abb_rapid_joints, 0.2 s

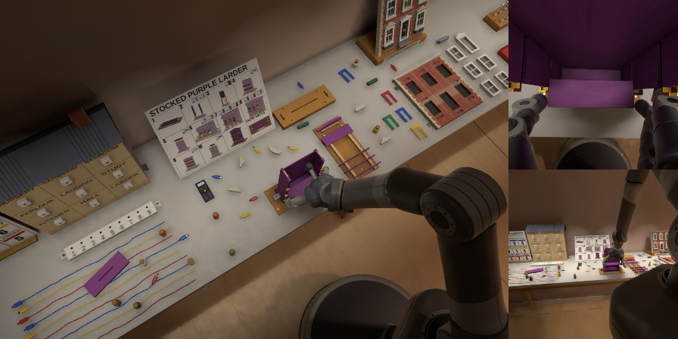R joints 28 36 4 124 41 -8 54, 555 -234 93, 37 -21 -91, -46 -89 1, 129, tips 0 -79 176, 30 95 178, 0 72 178, -30 94 178. Torso joints 842. Base. Camera 483 228 1300, 21 -33 -92, -84 -54 0
MoveAbsJ [28.0,35.9,4.2,124.1,40.7,-7.5,54.2], vmax, fine, tool0;
g_MoveTo 128.6;
Set_thumb [0.0,-79.4,176.2];
Set_index [30.3,95.0,177.8];
Set_middle [0.0,72.5,178.2];
Set_ring [-30.3,93.9,178.4];
Set_torso [842.4];
Set_base [0.0,0.0,0.0];

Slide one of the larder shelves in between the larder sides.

MoveAbsJ [27.2,36.0,3.4,123.7,40.6,-6.8,53.6], vmax, fine, tool0;
g_MoveTo 143.5;
Set_thumb [0.0,-85.4,176.2];
Set_index [30.3,119.0,161.8];
Set_middle [0.0,81.3,178.2];
Set_ring [-30.3,112.9,167.4];
Set_base [-0.1,0.0,0.0];
